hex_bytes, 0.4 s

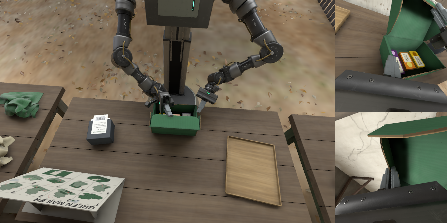R 17 681 410, 27 -27 -92, -2 96 -28, 3. L 181 800 517, -47 40 -78, -88 -17 44, 0. Base. Camera 1690, 1 84 54, 100 -1 0

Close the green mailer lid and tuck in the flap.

7096E053377C7F2812FFF800800800800800800FFF800800800
